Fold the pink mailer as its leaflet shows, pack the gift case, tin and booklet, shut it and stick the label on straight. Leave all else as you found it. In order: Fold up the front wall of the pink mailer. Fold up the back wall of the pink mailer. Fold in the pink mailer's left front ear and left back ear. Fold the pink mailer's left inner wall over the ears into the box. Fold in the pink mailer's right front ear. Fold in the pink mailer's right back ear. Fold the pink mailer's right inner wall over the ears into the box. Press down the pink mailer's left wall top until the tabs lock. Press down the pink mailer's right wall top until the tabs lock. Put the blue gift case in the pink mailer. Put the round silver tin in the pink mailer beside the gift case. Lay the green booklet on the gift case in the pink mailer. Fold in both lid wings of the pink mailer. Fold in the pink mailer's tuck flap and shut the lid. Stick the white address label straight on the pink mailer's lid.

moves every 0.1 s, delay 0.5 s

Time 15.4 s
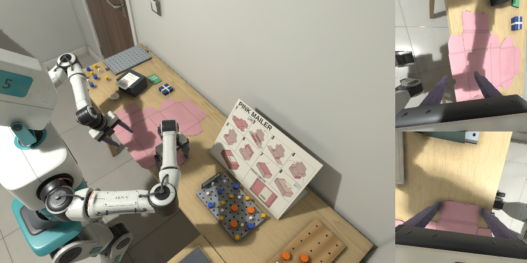C552 R470778423500600500422500437128e470706348 L411768454533591527570458557081e357701504

R477495538514500511460
R477495538514500511460e500510507
R475498538513500511460e500509509
R474502539513500510478
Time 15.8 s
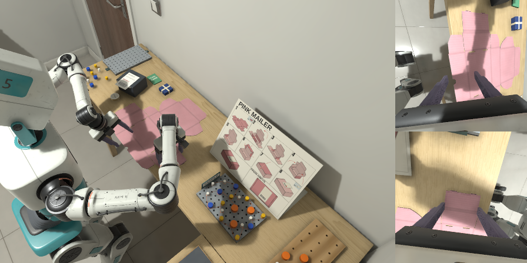C552 R466770430493599509422500437089e470705349 L411768454533591527570458557081e357701504

R473507539512500509500
R473508540512500509500 L500501500
R473509538511500509500 L501511500
R476511533510500508500 L502520500500501500500
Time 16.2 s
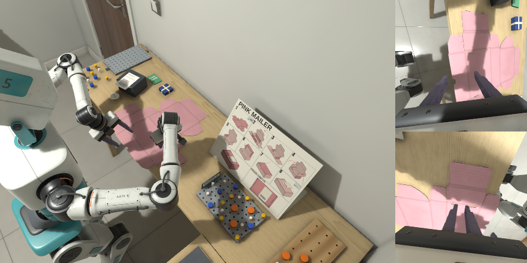C552 R455768447477593528422500437012e470709353 L411768454533591527570458557081e357701504

R486515520507500505500 L501515500
R496519507 L500505500
R500517500 L500500500
R500517498
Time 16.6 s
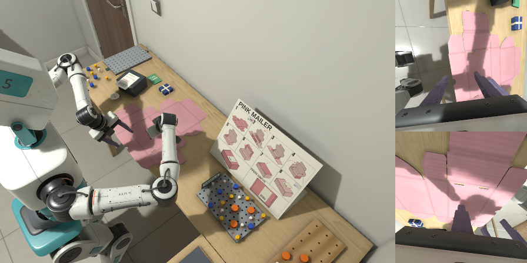C552 R443771465464582544422500437000e469716359 L411769454533591527570458557081e357701504

R500518498
hold
hold
hold
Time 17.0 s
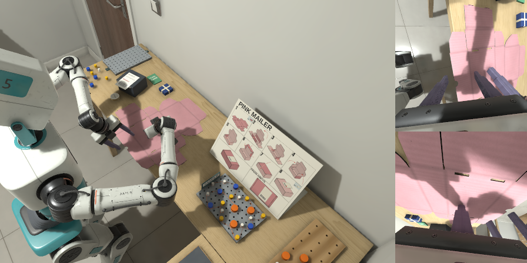C552 R438776472459576551422500437000e467724363 L412774454533591527571458557081e358704504

hold
L502501503
hold
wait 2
L503504504
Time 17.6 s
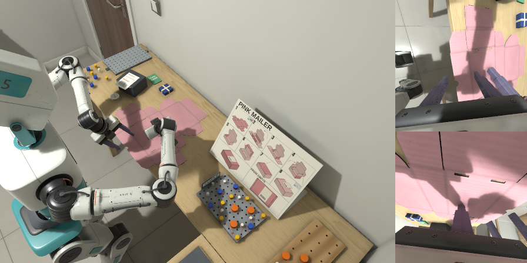C552 R438776472459575552422501437000e467725363 L411774454533591527571458557081e357704504

L506507508
L509508512
L510507513
L510501510499501501500
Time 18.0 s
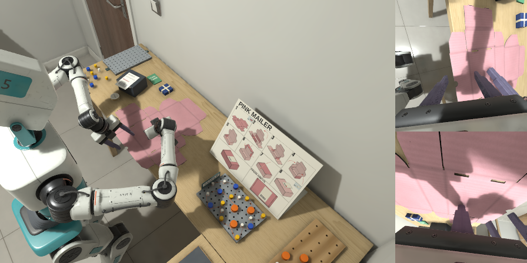C552 R438776472459575552422501437000e467725363 L412774454533591527571457557081e357705504

L509493508498501502500
L510484509496500505497
R499518498 L511480509493499508500
L511481509490499510500
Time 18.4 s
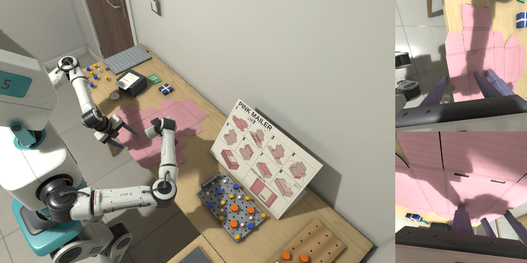C552 R438776472459575552422501437000e467725363 L414776458533591527571458557081e356706505

L511483509489500510500
L510486508486501507474
L509489508484501503469
L507494509487500498500
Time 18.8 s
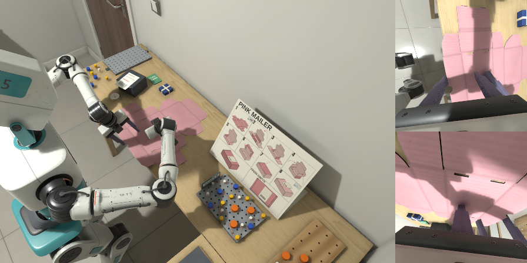C552 R439776473460575553422502438000e467725363 L417772461524595520575469559082e354703506

L504496509491500495486
L503496510490501492500
L503497513488501489494
L505499517487501488500
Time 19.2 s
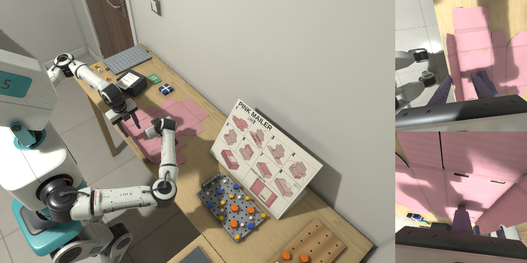C552 R439776473459575553422502438000e467725363 L421766463512599499578492562049e351704507

L508502520488501489500
L512508522491501492500
L515514522494500495500
L514520518e501510499
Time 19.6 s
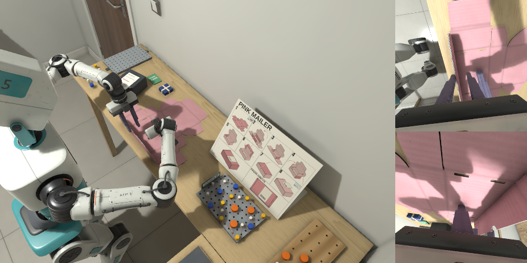C552 R439776473459575553422502438000e467725363 L421764466520597484578494562030e344707511

L512524513500500499500e503506499
L509524510e505508498
L508526509e504510498
L506525509e501507499
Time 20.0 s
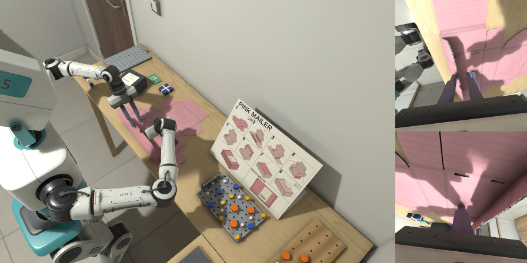C552 R439776473459575553422502438000e467725363 L425765473533589468578493562030e332715514

hold
hold
hold
hold
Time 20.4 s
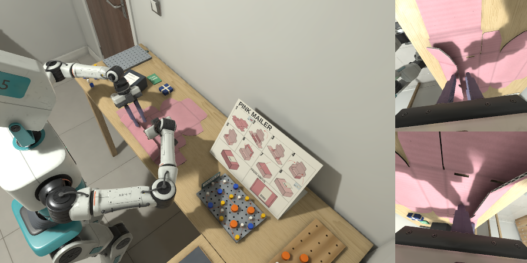C552 R439776473460575553422502438000e467725363 L428769476534587465579494561032e332718514

hold
hold
hold
hold
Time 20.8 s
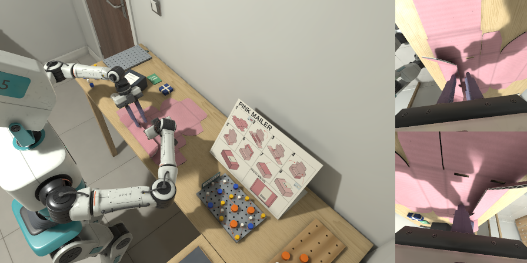C552 R439776473460575553422503438000e467725363 L429770477534587465579495562032e333718514

hold
hold
hold
hold
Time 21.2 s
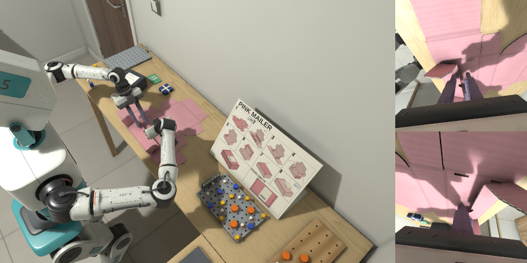C552 R439776473460575553422502438000e467725363 L429772477534588466578494562031e333719514

hold
hold
hold
hold
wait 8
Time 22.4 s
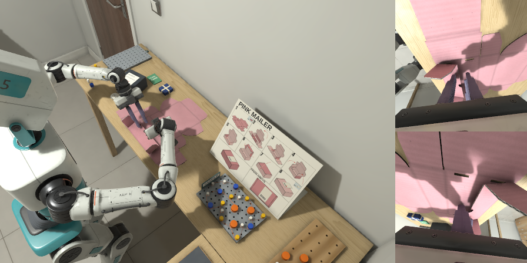C552 R439776473460575553422502438000e467725363 L429772477534588466578494562031e333719514

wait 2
L501511504501499500504
L498500501500499499500
L493489496499500498509
L481488486498500500500
L471496478498500502500
L474509480497500503500
L482517486497501503500
L491513493498501503500
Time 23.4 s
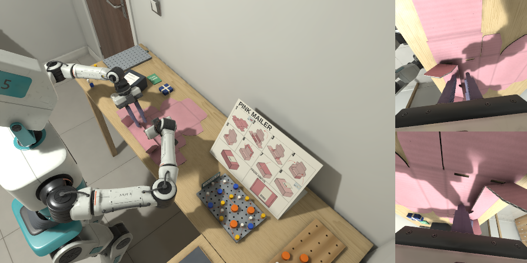C552 R439776473459575553422502438000e467725363 L428771477535587465578494562030e332719514

hold
hold
hold
hold
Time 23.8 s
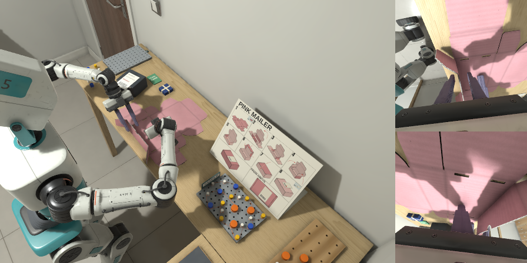C552 R439776473459575553422502438000e467725363 L417771468532587462578498562040e323719515

hold
L501502501
hold
hold
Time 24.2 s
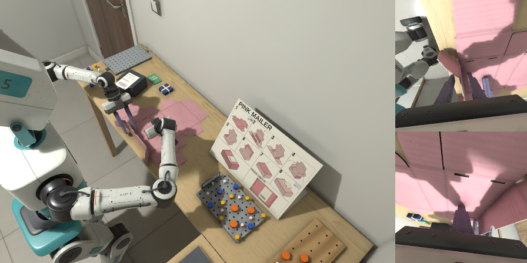C552 R439776473459575553422502438000e467725363 L416772468531587461578500562040e323720515

hold
R501510495496500499510 L500502501500500500460
R504500492496500499512
R508485489
R511469488499500500510 L501499499
R512461489
R512465490499500500503
R512477492499502502500
R512488493499505504500
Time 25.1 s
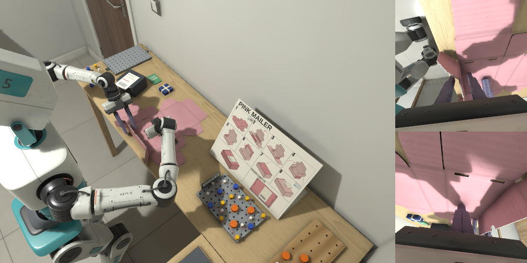C552 R439776472460576551422501438010e468724362 L416773468531587461578500562040e323720515

R512494495498507507500
R512496496498509509504
R512498496497512512500
R512498497496513513500
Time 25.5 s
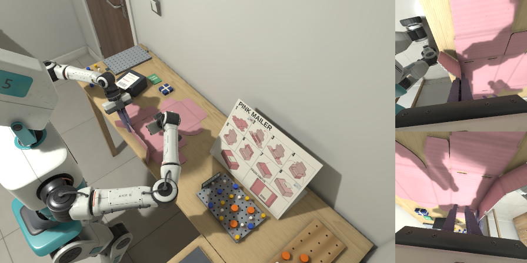C552 R444761467460577550422500438023e469717358 L416773468531587461578500562003e323720515

R512498497496512513500
R512498497497512513503
R512497496497511512500
R512497496497510511500e501499495
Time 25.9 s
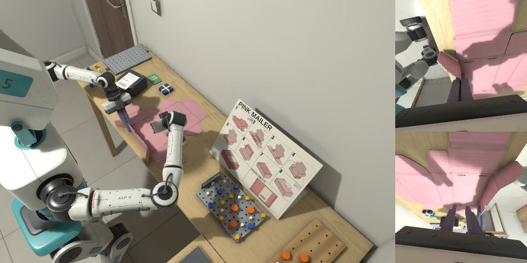C552 R450757464458573554415488448027e470717353 L416773468531587461578500562003e323720515

R512497496496509511500
R512496496497509511504
R512496496497509511500
R512496496496508511500
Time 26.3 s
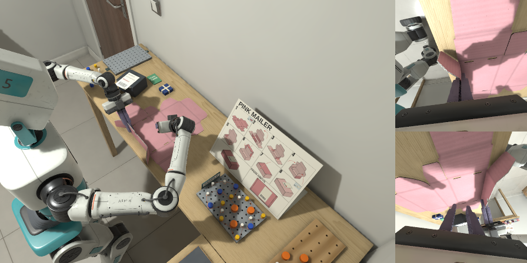C552 R455756463454568558411470464030e470718351 L416773468531587461578500562003e323720515

R512496496496508512500
R511497496496508512505
R512497496496508511500
R512496496496508511500
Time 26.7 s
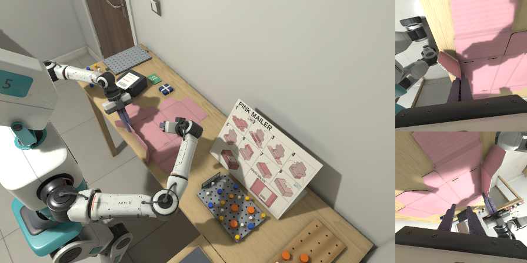C552 R460754461451562561414454479034e470719348 L416773468531587461578500562003e323720515

R512496496496507512500
R512496496496507512504 L499501500499500499500
R511496497496507512500 L499498501497500498500
R511496497496507512500 L498494502494500496500
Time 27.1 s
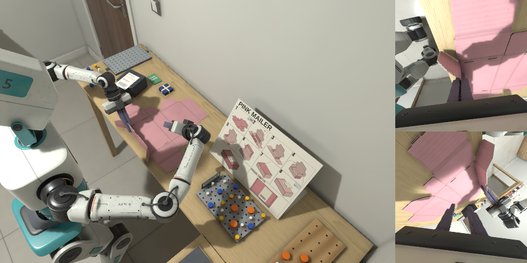C552 R466752459449557564422438493039e470719347 L416773468531587461578500562003e323720515

R511497496496507512500 L498489503490499492500
R512496496496507512504 L497487503487499490500
R512496496496506512500 L496486504487500489500
R512496496495505512500 L496486506487500490500
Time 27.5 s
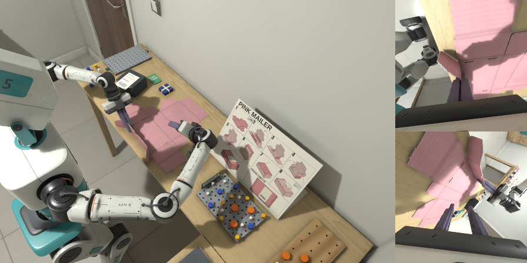C552 R471750457446551567435424506043e470720347 L416773468531587461578500562003e323720515

R512496496495506512500 L497489505490500492500
R511496497496506512503 L498493503493500494500
R509498497496504510500 L499497501
R506498498497503506500
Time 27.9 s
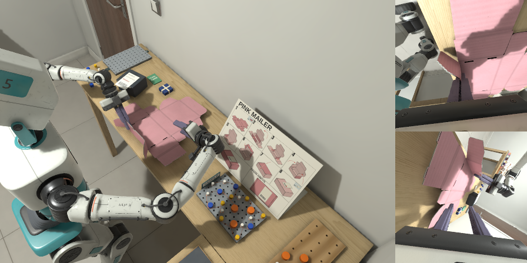C552 R477748455444544570454413518047e470721348 L415768469541575448578500562003e311724515

R503499499499501503500
hold
R500500500500500500500
hold
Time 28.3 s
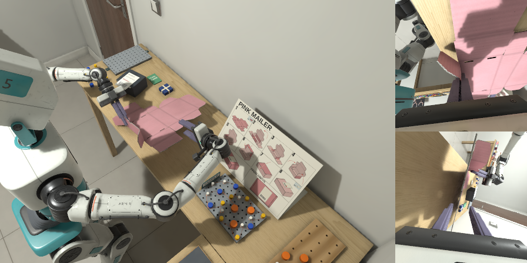C552 R481746453443539572470408526050e470721349 L413764471549563439578499562003e306725514

R500500500
hold
hold
L500499499
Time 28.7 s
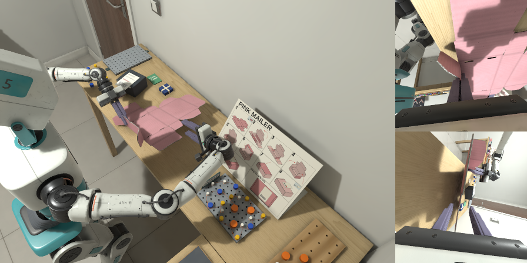C552 R483746453442537572477407529050e470721351 L413764471549562439578500562003e305726514

L499499499
hold
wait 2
R495503506500500500497
R488507514500500500495
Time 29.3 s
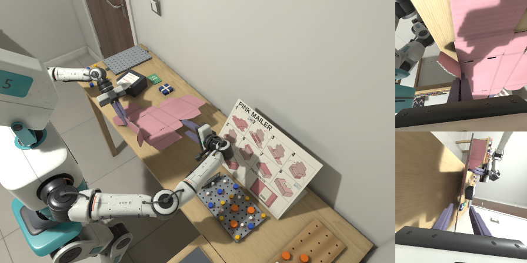C552 R483746453442537572477407529050e470721350 L413763471549562439578500562003e305726514

R482512523
R478515528500500500496
R476517530
R476515529
R481512523
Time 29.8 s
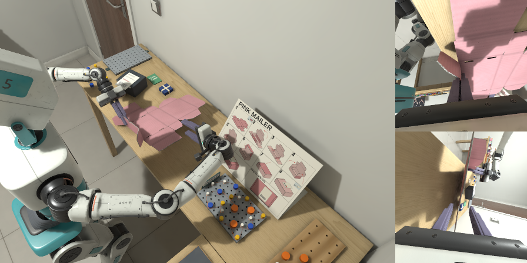C552 R482746454442537572477407529050e470721351 L413763471549562439578500562003e305725514

R487508516
R494504508
hold
hold
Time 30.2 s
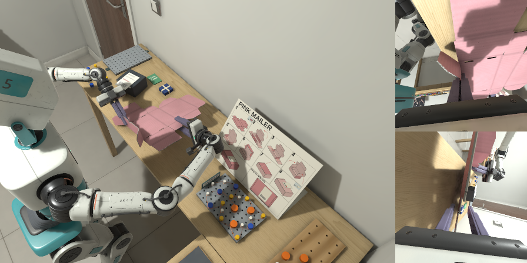C552 R473752465442537572477407529041e469725356 L413763471549562439578500562003e305725514

R501500500500500500460
Re501495500
R500499500
hold
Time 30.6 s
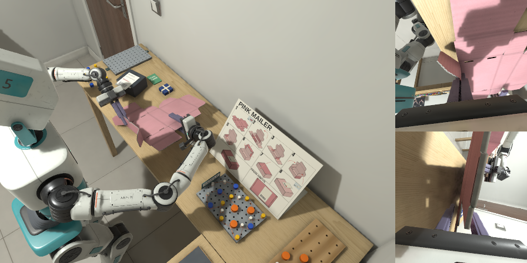C552 R467756473442537572477407529041e467727360 L413763471549562439578500562003e305725514

hold
hold
hold
hold
R500500500500500499500
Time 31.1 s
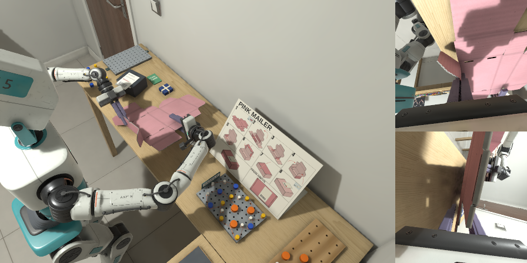C552 R467756473442537572477407529022e468726360 L413763471549562439578500562003e305726514

R499499500502499497500
R499497501505497494500
R498496501508495491500
R497495501510494488500
R497494501511493487500
R497494501511493486500
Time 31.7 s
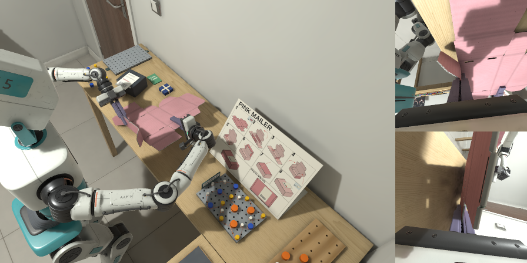C552 R467756473442538572476407529002e468726360 L413763471549562439578500562003e305726514

R497495499511493486500 L501499499500500500500
R497495498510492486500 L501499499
R497496498510492486500 L501500499
R496496497510491486500 L501500499e500495501
